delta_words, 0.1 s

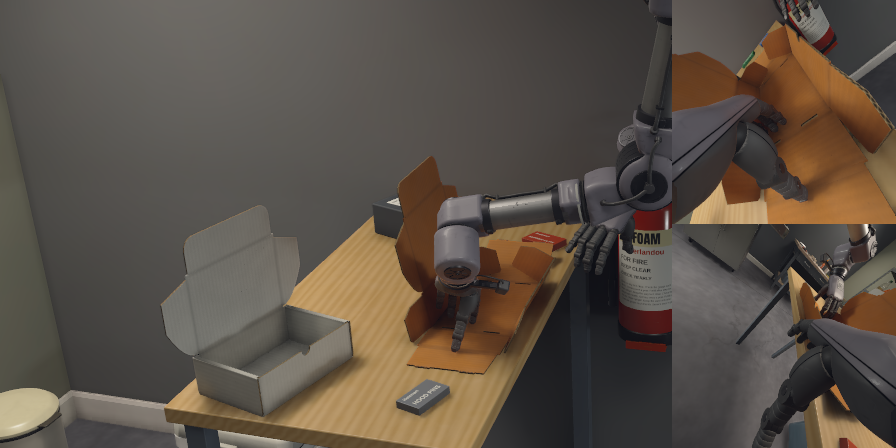R 468 800 1838, -15 99 -1, -67 -11 -73, 96, tips 15 -31 111, 28 123 112, 5 124 113, -18 124 110, -43 118 90. L 142 799 1601, -18 98 8, -29 2 -96, 92, tips 13 7 124, 25 -101 125, 5 -98 125, -16 -100 122, -38 -96 106. Base. Camera 1665, -4 34 94, 99 11 0

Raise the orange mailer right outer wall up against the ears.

R left 11 down 8 near 45 tipnear 5 ccw 1 tipleft 3t500500500i500501500m500500500r500501500l500500500 L right 6 down 15 near 1 tipnear 1 close 4t502497501i500502501m500501500r500500500l500499499 B500500500
